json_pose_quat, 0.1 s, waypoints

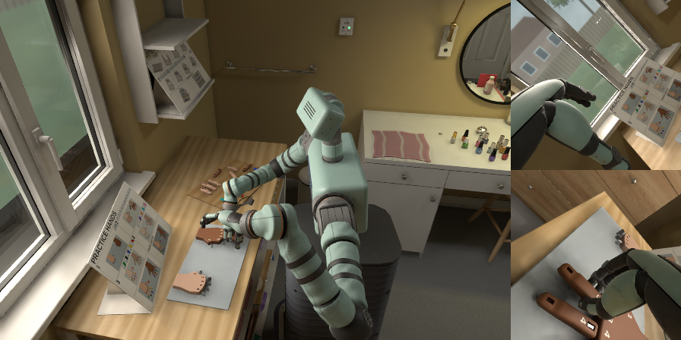R 402 -53 816, 1 1 -100, 22 98 1, 13, tips 13 27 104, 18 53 105, 3 52 106. L 355 364 1250, 38 -18 -91, -82 38 -42, 81, tips 13 10 103, 18 -89 104, 3 -90 105. Base. Camera 220 1045 1930, 5 -82 -58, -100 -5 -3
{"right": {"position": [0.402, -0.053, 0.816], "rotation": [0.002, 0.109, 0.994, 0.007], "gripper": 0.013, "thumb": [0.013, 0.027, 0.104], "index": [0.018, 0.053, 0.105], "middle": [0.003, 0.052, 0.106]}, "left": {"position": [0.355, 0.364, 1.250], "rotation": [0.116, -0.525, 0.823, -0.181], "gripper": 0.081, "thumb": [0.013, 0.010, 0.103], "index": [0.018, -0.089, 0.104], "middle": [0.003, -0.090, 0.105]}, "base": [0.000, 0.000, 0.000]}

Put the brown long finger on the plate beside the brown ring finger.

{"right": {"position": [0.402, -0.053, 0.808], "rotation": [0.004, 0.128, 0.992, 0.009], "gripper": 0.000, "thumb": [0.014, 0.038, 0.101], "index": [0.017, 0.046, 0.103], "middle": [0.004, 0.047, 0.104]}, "left": {"position": [0.355, 0.363, 1.250], "rotation": [0.116, -0.525, 0.824, -0.180]}}
